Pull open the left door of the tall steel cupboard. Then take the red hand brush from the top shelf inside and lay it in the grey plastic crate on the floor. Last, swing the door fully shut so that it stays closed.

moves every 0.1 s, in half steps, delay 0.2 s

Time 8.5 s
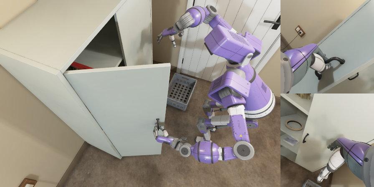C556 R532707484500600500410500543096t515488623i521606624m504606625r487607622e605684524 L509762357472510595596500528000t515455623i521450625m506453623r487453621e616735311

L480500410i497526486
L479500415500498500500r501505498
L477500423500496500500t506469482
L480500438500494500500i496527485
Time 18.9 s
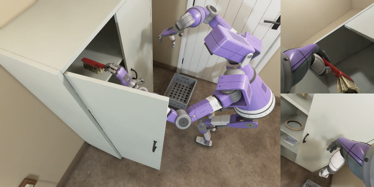C556 R532707484500600500410500543078t515500624i521594625m504593625r488594622e605684525 L448679411414505551504600498015t513466623i522436626m505434627r488443622e544739359

R502518508496498500500 L602518460505526509500
R505538516490494499500 L603524462505528509500t507467484m500519491e564554459
R507564528482490497500 L600532470505526509500e565558469
R510586538476484495500 L596542475504526507500
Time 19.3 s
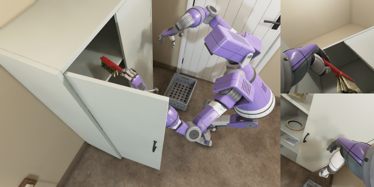C556 R533710485500600498409501542078t515500624i521594625m504593625r488594622e605686526 L471682404425499567500600501015t512466623i522437626m505434627r488443622e557747343

R512602541473482497500 L596548479503526505500
R512600541471482498500 L593554486500524504500t508467484
R513602539470484501500 L586564497498524504500
R513600539470486504500 L576570507497524502500
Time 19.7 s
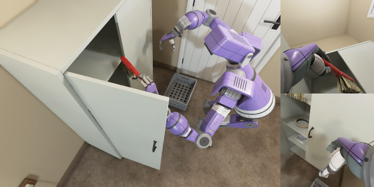C556 R535729492504598481405510531078t515500624i521594625m504593625r488594622e612699537 L492692401440497580498600503015t513466623i522437626m505434627r488443622e572757335

R515606538468490505500 L567578519494522501500
R516602537467494507500 L555582531490518499500
R517604534469498511500 L539584544487516498500e532526507
R519602533472500516500 L529584555485514497500t508467484m500519490e519520510
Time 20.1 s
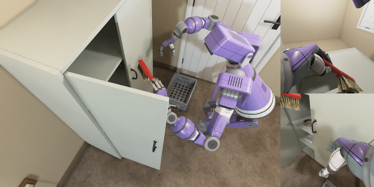C556 R537747498505592462403513520078t515500624i521594625m504593625r488594622e625717545 L507705404452500588498600499015t514466623i522436626m505434627r488443622e585765333

R520594530476502518500 L522584563484512496500
R519578526483502519500 L518582568481512495500
R514556517490500515500 L513578571481510495500
R509536511494500510500 L511576575478510494500
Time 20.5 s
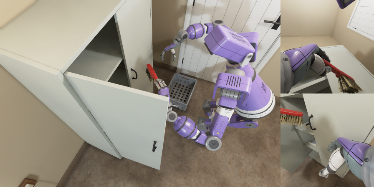C556 R541770505495582443402506517078t515500624i521594625m504593625r488594622e639731548 L515726418463514592501599486015t515466623i522436626m505435626r488443622e590768334

R503514505 L510572577478512494500
Re504494502 L512572581479512496500
L514568584479512496500
L517562585477512497500
